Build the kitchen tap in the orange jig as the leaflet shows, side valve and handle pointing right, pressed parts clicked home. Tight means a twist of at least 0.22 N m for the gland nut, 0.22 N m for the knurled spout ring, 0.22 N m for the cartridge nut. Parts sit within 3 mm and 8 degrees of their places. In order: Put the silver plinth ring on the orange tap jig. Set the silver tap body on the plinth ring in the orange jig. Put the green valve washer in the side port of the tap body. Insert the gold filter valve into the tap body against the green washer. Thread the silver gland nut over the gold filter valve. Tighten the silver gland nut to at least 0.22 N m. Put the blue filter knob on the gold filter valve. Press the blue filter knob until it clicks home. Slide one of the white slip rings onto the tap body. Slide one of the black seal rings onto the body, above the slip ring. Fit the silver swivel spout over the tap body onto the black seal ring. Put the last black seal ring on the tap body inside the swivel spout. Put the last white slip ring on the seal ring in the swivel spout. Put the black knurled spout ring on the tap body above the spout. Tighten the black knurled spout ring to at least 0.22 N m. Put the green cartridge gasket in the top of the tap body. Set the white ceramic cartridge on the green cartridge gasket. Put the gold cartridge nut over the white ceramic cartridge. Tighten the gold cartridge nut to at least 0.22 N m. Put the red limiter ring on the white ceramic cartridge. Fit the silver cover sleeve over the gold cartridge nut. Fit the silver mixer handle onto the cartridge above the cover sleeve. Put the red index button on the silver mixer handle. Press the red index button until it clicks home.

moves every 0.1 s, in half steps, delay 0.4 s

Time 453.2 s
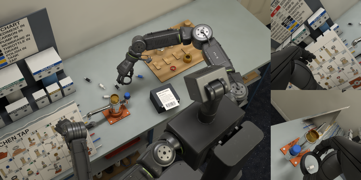C556 R485853496501600500431500428049t513508604i520569605m505570605r491535547l482535543e570797517 L434823410500600500565500424081t513510603i518411604m503410605r489410602l476412586e470810326

R494522477
R500514491
hold
Rt500516498r500501500
hold
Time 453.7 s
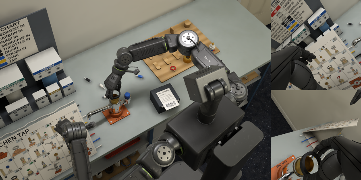C556 R475854478500600500439500421049t513508604i520569605m505570605r491535547l482535543e559799511 L434823410500600500565500424081t513510603i518411604m503410605r489410602l476412586e470810327

hold
hold
hold
R504498500
R506498501
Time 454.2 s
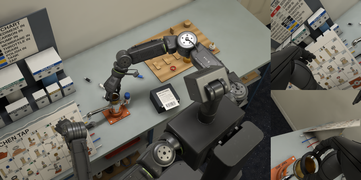C556 R475855477500600500439500421049t512508604i520569605m505570605r491536547l482535543e559799511 L434823410500600500565500424081t513510603i518411604m503410605r489410602l476412586e470810327

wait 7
R501500498504500497500
R499504497508500493500
R498508495512500490500
R498510495514500489500
R502510496
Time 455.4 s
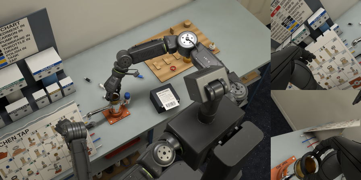C556 R475855477500600500439500421049t512508604i520569605m505570605r491536547l482535543e559799511 L434823410500600500565500424081t513510603i518411604m503410605r489410602l476412586e470810327

R504506500
R505504503500500500500
R506502505495500504500t502516498
R504502505489500508500
R505504503487500511500
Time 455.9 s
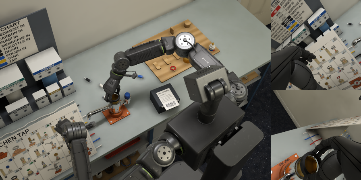C556 R475857477506600507440509421049t512508604i520569605m505570605r491536547l482535543e556798508 L434823409500600500565500424081t513510603i518411604m503410605r489410602l476412586e470810327

R505508503488500510500
R504512500
R503512499
R504514497e496506498
R503514499e495506497
